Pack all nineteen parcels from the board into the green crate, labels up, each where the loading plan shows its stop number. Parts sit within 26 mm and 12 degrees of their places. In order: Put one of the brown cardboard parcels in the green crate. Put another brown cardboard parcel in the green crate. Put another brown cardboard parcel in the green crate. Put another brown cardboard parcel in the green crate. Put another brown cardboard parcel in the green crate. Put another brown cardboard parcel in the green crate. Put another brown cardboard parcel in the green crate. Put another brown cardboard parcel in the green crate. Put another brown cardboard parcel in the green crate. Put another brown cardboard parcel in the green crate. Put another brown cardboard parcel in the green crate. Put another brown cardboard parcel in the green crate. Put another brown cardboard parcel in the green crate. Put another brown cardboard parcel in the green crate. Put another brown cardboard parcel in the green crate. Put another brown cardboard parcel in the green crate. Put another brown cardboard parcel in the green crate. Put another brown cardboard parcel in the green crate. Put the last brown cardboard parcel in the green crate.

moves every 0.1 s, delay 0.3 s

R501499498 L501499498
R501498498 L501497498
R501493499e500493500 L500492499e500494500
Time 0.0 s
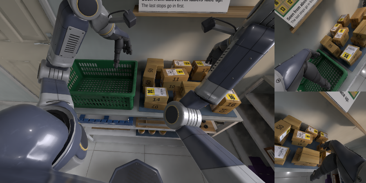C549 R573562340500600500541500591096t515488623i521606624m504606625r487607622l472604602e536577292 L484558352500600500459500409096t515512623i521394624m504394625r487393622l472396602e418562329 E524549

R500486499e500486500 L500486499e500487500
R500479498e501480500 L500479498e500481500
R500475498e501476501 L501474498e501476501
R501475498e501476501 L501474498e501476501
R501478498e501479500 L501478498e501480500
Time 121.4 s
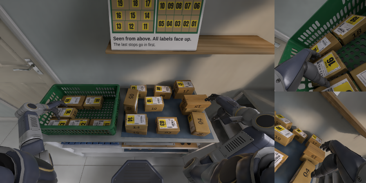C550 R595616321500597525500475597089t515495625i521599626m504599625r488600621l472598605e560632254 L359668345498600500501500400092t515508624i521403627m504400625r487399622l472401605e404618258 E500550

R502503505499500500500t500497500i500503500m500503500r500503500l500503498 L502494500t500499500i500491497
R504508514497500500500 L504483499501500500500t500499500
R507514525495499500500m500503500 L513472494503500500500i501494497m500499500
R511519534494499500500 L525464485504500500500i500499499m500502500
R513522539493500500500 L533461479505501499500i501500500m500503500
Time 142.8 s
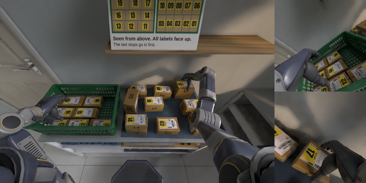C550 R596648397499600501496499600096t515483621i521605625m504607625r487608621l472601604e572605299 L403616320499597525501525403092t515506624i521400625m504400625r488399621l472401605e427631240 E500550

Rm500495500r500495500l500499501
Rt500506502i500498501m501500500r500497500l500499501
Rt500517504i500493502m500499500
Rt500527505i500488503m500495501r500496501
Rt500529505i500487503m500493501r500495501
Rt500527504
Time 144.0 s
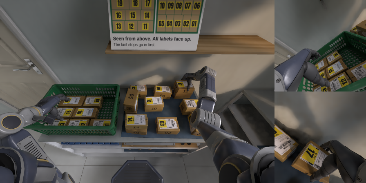C550 R595647397499600500496500600096t515486622i521604625m504602626r487601621l473598606e572605299 L403616321499597525501525403092t515506624i521400625m504400625r488399621l472401605e427631241 E500550

R449482484
R448483484500501500500
R448483484499501500500
R448483484
R449483484
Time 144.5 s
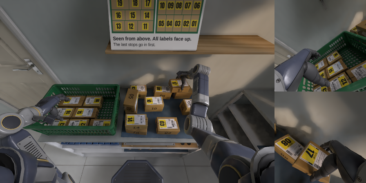C550 R576638391500600501496499600096t516486622i521604625m504602626r487601621l473598606e563614293 L403616320499597525501525403092t515506624i521400625m504400625r488399621l472401605e428631240 E500550

R449484484
R449483484500501500500t498526504r501495501
R449483484
R449483484
R450483485
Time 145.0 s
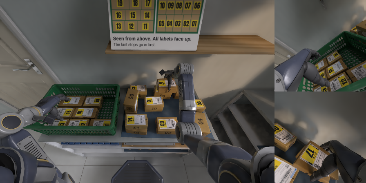C550 R548630383500600501497499600096t516486622i521604625m504602626r487601621l473598606e553618289 L403616320499597525501525403092t515506624i521400625m504400625r488399621l472401605e428631240 E500550

R450483485e486494506
R450484484
R450484484500501500500
R449484484
R449487484 L500499499
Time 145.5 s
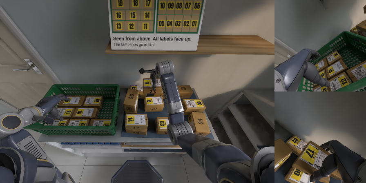C550 R520621374500600501498499600096t515486622i521604625m504602626r488602621l473598606e545616291 L403616321500597525501525403092t515506624i521400625m504400625r488399621l472401605e428631240 E500550

R452492484
R465503488
R479513492
R492511496
hold
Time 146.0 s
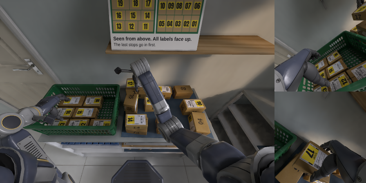C550 R493615366500600501499499600096t515486622i521604625m504602626r488602621l473598606e534612293 L403616321500597525501525403092t515506624i521400625m504400625r488399621l472401605e428631240 E500550

R501499499500500501500
hold
B500501500
Rt500525504i499488503 B500507500
B500518499
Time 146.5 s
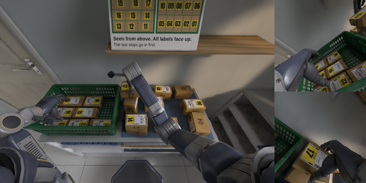C550 R489619365500600500499500600096t515486622i521604625m504602626r488602621l473598606e533613291 L403616321500597525501525403092t515506624i521400625m504400625r488399621l472401605e428631240 E500550

B500531499
R496499499500500499500 B500542499
B500550498
B500554498
B500555498
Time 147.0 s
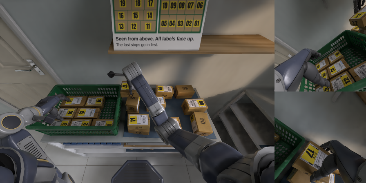C550 R488619365499600500499500600096t515486622i521604625m504602626r488602621l473598606e528613291 L402616321499597525501525403092t515506624i521400625m504400625r488399621l472401605e423631240 E500550

B500552498
B500547498
B500538499
B500528499
B500515500
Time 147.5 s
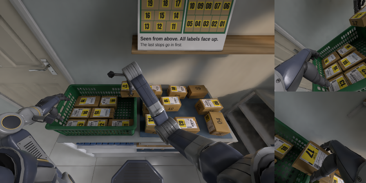C550 R489619365500600500499500600096t515486622i521604625m504602626r488602621l473598606e532613291 L403616321500597525501525403092t515506624i521400625m504400625r488399621l472401605e426631240 E500550

hold
hold
hold
hold
hold
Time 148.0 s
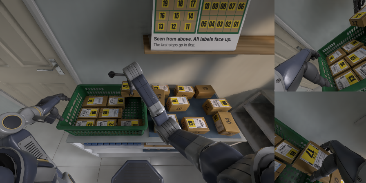C550 R490619365500600500499500600096t515486622i521604625m504602626r488602621l473598606e535614291 L404616321500597525501525403092t515506624i521400625m504400625r488399621l472401605e429631241 E500550

hold
hold
hold
hold
R501511499t499524504r500494501 L501499499
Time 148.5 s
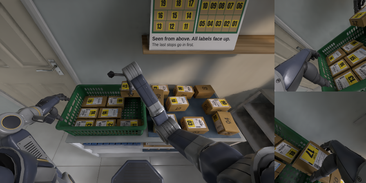C550 R489619365500600500499500600096t515486622i521604625m504602626r488602621l473598606e533613291 L403616321500597525501525403092t515506624i521400625m504400625r488399621l472401605e428631240 E500550

R499524498
R499537498
R499545498
R500550498
R500548498501499501500
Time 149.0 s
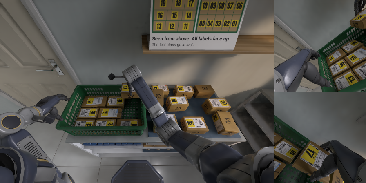C550 R489626365500600500499500600096t515486622i521604625m504602626r487601621l473598606e535617288 L403616321500597525501525403092t515506624i521400625m504400625r488399621l472401605e428631240 E500550

R500540498
R500529498
R500514499
R501504499
R501499499
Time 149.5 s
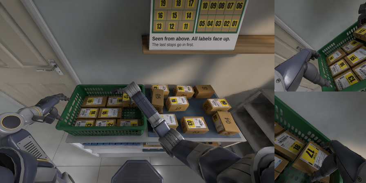C550 R488651365499600501498499600096t515486622i521604625m504602626r487601621l473598606e538623280 L403616321500597525501525403092t515506624i521400625m504400625r488399621l472401605e427631240 E500550

Rt498524504
hold
hold
R501498499
R501497499
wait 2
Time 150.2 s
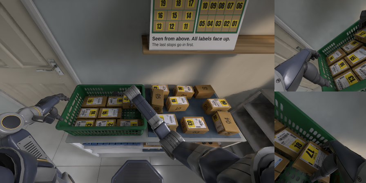C550 R488654365499600501498499600096t515486622i521604625m504602626r487601621l473598606e538623279 L403616321500597525501525403092t515506624i521400625m504400625r488399621l472401605e428631240 E500550

hold
R505506499500500502500
R507514500499500503500
R506521499499500503500
R503524499
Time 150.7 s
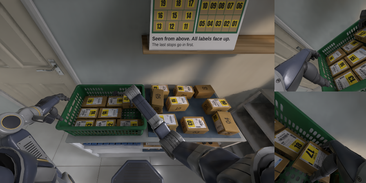C550 R488654365498600501498499600096t515486622i521604625m504602626r487601621l473598606e539623279 L403616321500597525501525403092t515506624i521400625m504400625r488399621l472401605e428631240 E500550

R501526499
R500524499
R500519498
R501512498
R501505499
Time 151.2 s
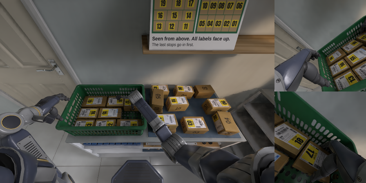C550 R490668365496600500498500600096t515486622i521604625m504602626r487601621l473598606e540625276 L403616321500597525501525403092t515506624i521400625m504400625r488399621l472401605e428631240 E500550

hold
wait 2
Rt499511503i500494502m500497500r500497501l500501500
Rt500501500i500501500m500500501r500501500l500501500
Rt500499500i500502499m500502500r500502500
Rt500498500i500503499m500503500r500503500l500502499
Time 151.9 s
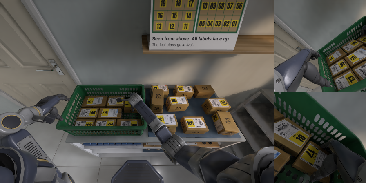C550 R489671365496600500498500600096t515486622i521604625m504602626r487601621l473598606e541625276 L403616321500597525501525403092t515506624i521400625m504400625r488399621l472401605e428631241 E500550

Rt500498499i500504498m500504499r500504500l500504498
Rt500496498i500508496m500507497r500509497l499510494
Rt500498498i500510494r500507497l500507496
Rt500500499i501512493m500504498
Rt500502501i501506497l499504497
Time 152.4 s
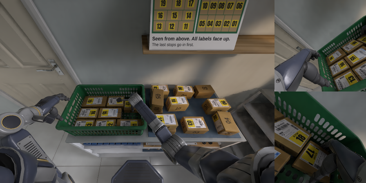C550 R490671365496600500498500600096t515481620i521607624m504606626r487606621l473601604e541625276 L403616321500597525501525403092t515506624i521400625m504400625r488399621l472401605e428631241 E500550

Ri500501499
Rl499503498
Rt500501500
hold
Rl500501499
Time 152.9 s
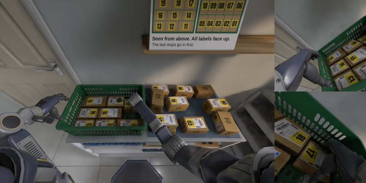C550 R490671365496600500498500600096t515482621i521611622m504611623r487612619l472607601e541625276 L403616321500597525501525403092t515506624i521400625m504400625r488399621l472401605e428631241 E500550

hold
hold
R501499498503500499500l499502498
R501499497508501499500
R501499495512501499500
